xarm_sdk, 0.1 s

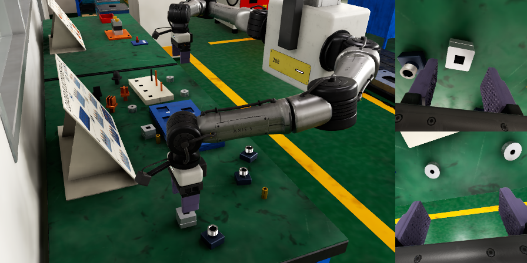R 320 -389 149, 0 0 -100, -14 -99 0, 94. L 667 328 77, 0 0 -100, -14 -99 1, 60. Base. Camera 951 906 630, -42 -76 -51, -88 48 0
right.set_servo_cartesian([319.9, -389.4, 148.8, -179.9, 0.2, -7.8])
right.set_gripper_position(850)
left.set_servo_cartesian([666.6, 328.4, 77.4, 179.7, 0.1, -8.1])
left.set_gripper_position(541)
base.move(0.0, 0.0, 0.0)

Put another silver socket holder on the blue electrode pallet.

right.set_servo_cartesian([320.3, -389.9, 148.8, -180.0, 0.2, -7.8])
left.set_servo_cartesian([669.1, 332.8, 65.4, 180.0, 0.0, -8.1])
